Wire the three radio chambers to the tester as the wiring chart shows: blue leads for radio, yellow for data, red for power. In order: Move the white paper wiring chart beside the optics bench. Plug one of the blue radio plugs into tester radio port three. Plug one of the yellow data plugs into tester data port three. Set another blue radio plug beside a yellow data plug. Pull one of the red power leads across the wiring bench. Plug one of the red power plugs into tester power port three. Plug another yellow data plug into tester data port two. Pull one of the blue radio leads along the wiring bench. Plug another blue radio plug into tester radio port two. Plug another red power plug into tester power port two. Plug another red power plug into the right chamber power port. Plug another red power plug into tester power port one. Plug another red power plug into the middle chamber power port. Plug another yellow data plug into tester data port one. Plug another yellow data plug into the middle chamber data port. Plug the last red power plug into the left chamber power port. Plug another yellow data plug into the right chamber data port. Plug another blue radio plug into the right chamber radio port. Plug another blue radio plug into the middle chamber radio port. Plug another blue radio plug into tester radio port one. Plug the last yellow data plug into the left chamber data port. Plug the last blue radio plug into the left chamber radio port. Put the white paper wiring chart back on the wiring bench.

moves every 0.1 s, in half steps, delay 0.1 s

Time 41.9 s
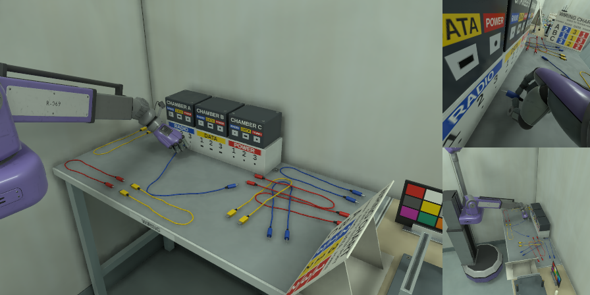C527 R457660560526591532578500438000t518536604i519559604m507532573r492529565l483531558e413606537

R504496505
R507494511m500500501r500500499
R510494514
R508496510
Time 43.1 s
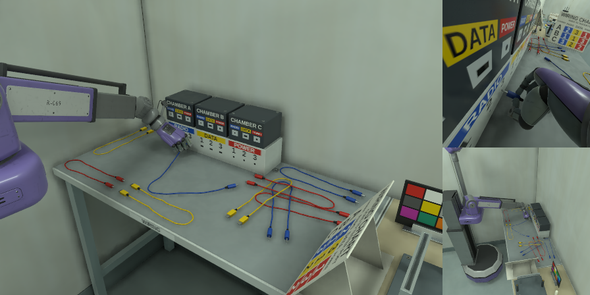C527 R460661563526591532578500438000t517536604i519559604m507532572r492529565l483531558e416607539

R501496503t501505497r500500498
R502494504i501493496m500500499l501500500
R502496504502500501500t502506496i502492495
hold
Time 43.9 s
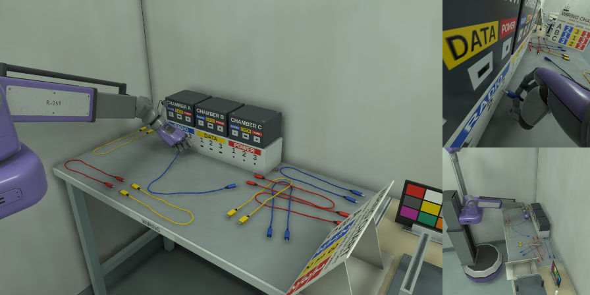C527 R460660563526591533578500437000t517537603i519558603m507532570r492529564l483531557e416607540

R498498496
R495498490
R495498490
Rt501503498i501495498l501500500
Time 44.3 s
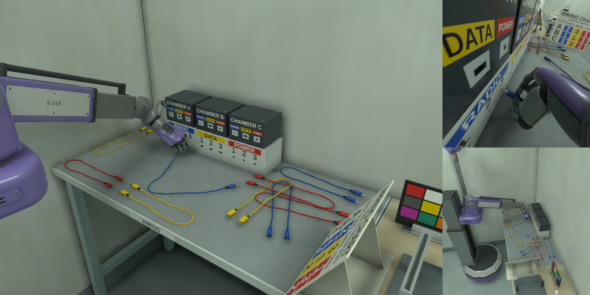C527 R459660562526591533578500438000t518537604i519558603m507532570r492529564l483531557e415606538

R498498496t500501499i500497499l501500501
Rm500500502l501500502
Rm500500503r500501500
Rr500501501l501500503
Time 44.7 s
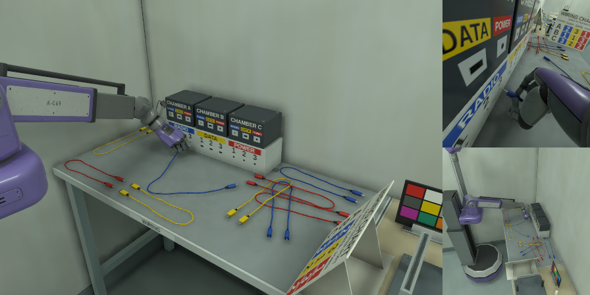C527 R459660562525591533578500438000t519536604i519559604m507532572r492529564l483531557e415606538

hold
R502500497498498499500
R505504496496494502500
R507506497496494502500
R507504500
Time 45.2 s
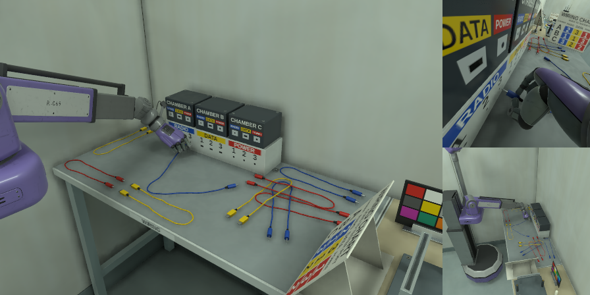C527 R459661562524592532580500439000t519536604i519559604m507532573r492530566l483531559e416607538

R505500503500498500500
hold
R501496503
hold
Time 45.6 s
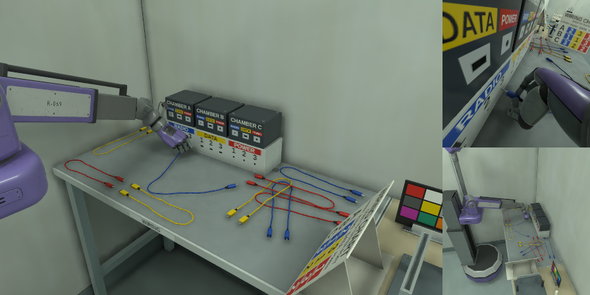C527 R460661562524592531580500440000t518536604i519559604m507532573r492530566l483531559e416607538

R499494502
R499492502t500502498m500500501
R499490502
R499492502t500503498i501495497m500500499r499500498l501500500
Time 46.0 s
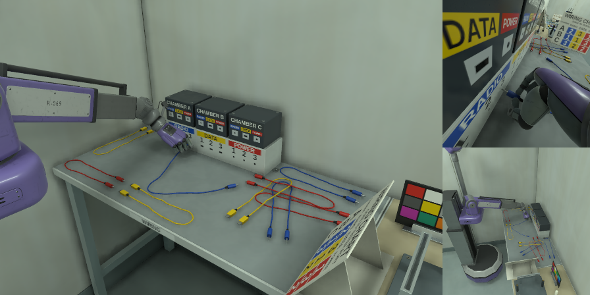C527 R460661563524592532580500440000t518536604i519559604m507532573r492530566l483531559e416606539

R499494502t500504498i501494497l501500499
R501498503t500504497i501493496m500500498r499499497
R503500502t500505497m500500498
Rt501506496i502492495l501501499
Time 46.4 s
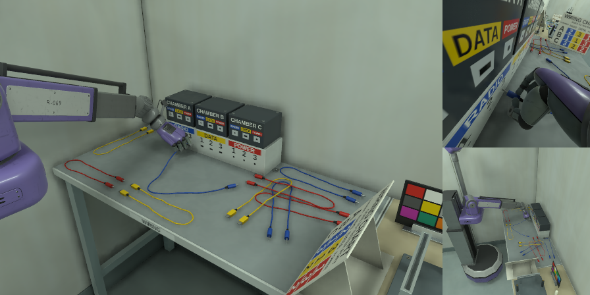C527 R460660563524592531580500440000t518536604i519558603m507532571r492529565l483530558e416606539

R506502501i502493496r500500498
Rm500500499
hold
hold
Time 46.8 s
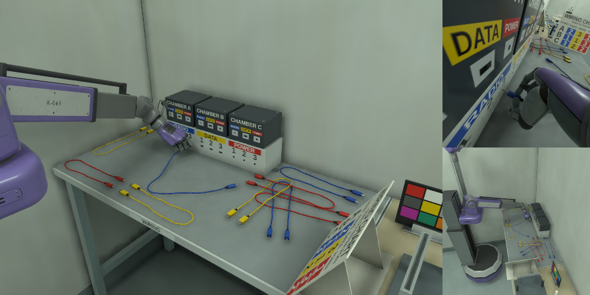C527 R460660563524592532580500440000t518537603i520558603m507532570r492529564l483531556e416606539

R498500496
R494500491
R495500490
Rt500503498i499495498
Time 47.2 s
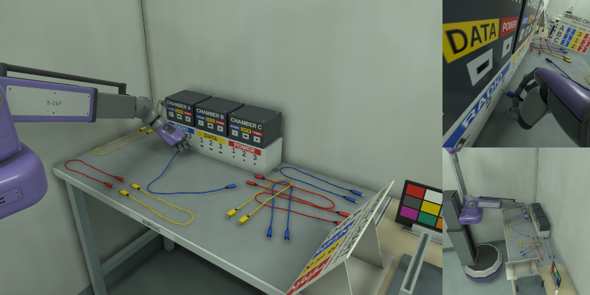C527 R459660562524592532580500440000t519537604i520558603m507532570r492529564l483531556e415606538

Rt500501499i499497499m500500501
R499498497m500500502r499500500l501500502
Rm500500503l501500503
Rr500500501
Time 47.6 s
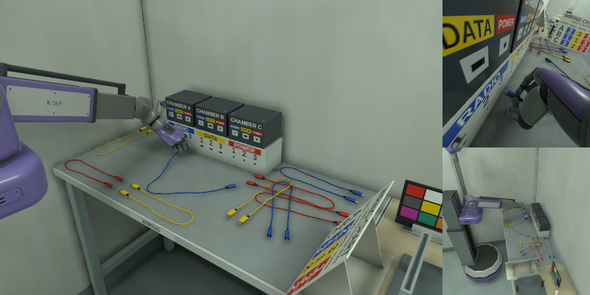C527 R459660562524592532580500440000t519536604i519559604m507532572r492529565l483531558e415606538

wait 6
R500494500
R499490502
R501490503
R501494503
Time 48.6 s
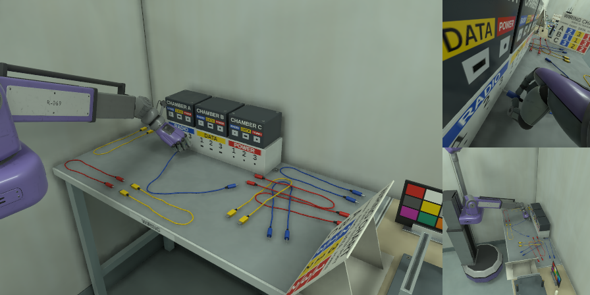C527 R459660562524592532580500440000t519536604i519559604m507532573r492529566l483531558e415605538

R503498502
R503500502
R504500500
R504502498
